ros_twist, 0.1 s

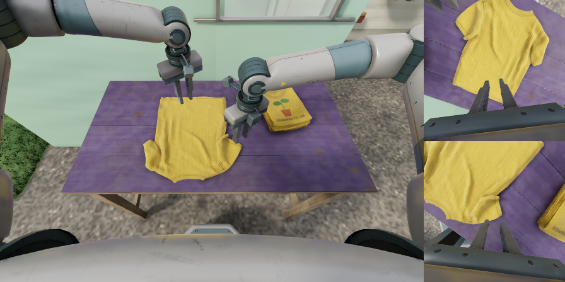R 480 -102 108, 0 -1 -100, 53 -85 0, 32. L 619 99 163, 9 3 -100, -53 85 -2, 28. Base. Head 0 58. Camera 126 0 651, 53 0 -85, 0 -100 0

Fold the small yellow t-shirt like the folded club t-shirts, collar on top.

right_twist: {linear: {x: -0.002, y: 0.003, z: -0.072}, angular: {x: 0.00, y: 0.05, z: -0.47}}
right_gripper: {position: 0.032}
left_twist: {linear: {x: 0.140, y: -0.148, z: -0.046}, angular: {x: 0.12, y: 0.00, z: -0.48}}
left_gripper: {position: 0.028}
cmd_vel: {linear: {x: 0.000, y: 0.000}, angular: {z: 0.00}}
head: {pan: 0.00, tilt: 0.00}
